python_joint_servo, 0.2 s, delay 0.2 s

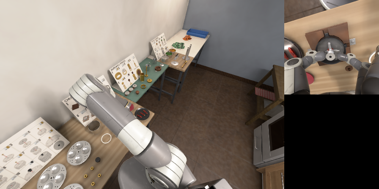R joints -32 58 -32 118 -98 -32 28, 496 21 52, 0 0 -100, -22 98 0, 30, tips 0 -28 158, 30 125 157, 0 25 160, -30 124 157. Torso joints 926. Base. Camera 11 122 974, 61 -30 -74, -44 -90 0
arm.servo_j([-0.565, 1.007, -0.563, 2.068, -1.715, -0.564, 0.481])
arm.gripper.move(0.030)
arm.move_thumb(0.000, -0.028, 0.158)
arm.move_index(0.030, 0.125, 0.157)
arm.move_middle(0.000, 0.025, 0.160)
arm.move_ring(-0.030, 0.124, 0.157)
torso.move(0.926)
base.move(0.000, 0.000, 0.000)

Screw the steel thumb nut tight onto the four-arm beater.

arm.servo_j([-0.513, 0.981, -0.507, 2.071, -1.794, -0.509, -0.281])
arm.move_ring(-0.030, 0.125, 0.158)
